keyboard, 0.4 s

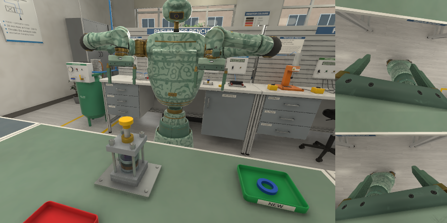R -224 143 761, -1 98 -18, -100 -1 2, 110. L 188 143 685, -6 99 -16, -93 0 36, 110. Base. Camera 351, 1 37 93, 100 -2 0

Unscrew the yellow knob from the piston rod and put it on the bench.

B 47 15 -0.6
